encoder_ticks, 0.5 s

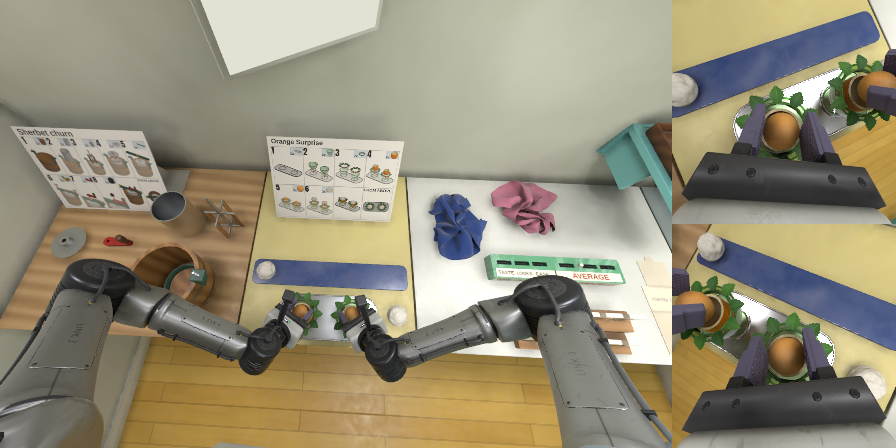R joints 53 27 -126 118 -17 -67 -84, 291 -32 127, 56 42 -71, 61 -79 0, 43. L joints 48 39 -122 122 -21 -67 -83, 285 111 127, 59 -33 -74, -48 -88 0, 43. Torso joints 618. Base. Head 5 66. Camera 219 5 884, 40 4 -91, 9 -100 0
2646,2352,614,3388,1853,1290,1095,43,2594,2497,654,3440,1812,1291,1099,43,618,0,0,2048,2108,2799

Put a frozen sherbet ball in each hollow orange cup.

2631,2348,613,3358,1839,1306,1105,58,2582,2489,655,3410,1800,1307,1110,58,618,0,0,2048,2108,2799
